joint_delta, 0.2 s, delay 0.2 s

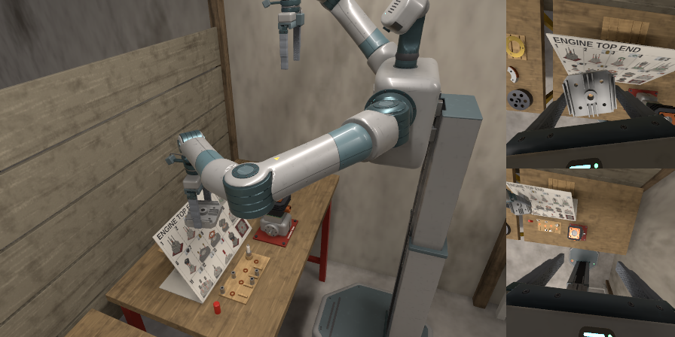R joints 134 24 -90 103 -47 97 -98, 438 -60 705, 0 0 -100, 0 -100 0, 128. L joints 81 60 -86 100 -95 87 55, 592 404 308, 1 0 -100, 26 -97 0, 112. Torso joints 925. Base. Camera 46 1112 977, 38 -78 -50, -91 -41 -6

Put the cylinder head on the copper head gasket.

R502500501497502503499500 L493449480649480500653490 T497 B500500500
